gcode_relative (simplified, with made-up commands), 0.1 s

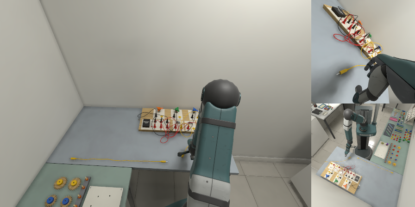R 403 -246 71, -6 -11 -99, 89 -46 0, 34, tips 15 13 109, 15 81 111, 7 44 74. Base. Camera 19 141 873, 72 -29 -63, -37 -93 0

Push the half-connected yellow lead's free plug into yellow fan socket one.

G91 G1 X3.0 Y1.3 Z-3.5 A-2.6 B0.3 C3.5 S18.6
M100 (thumb) 1.0 5.5 -1.5
M100 (index) 1.0 -6.0 -1.5
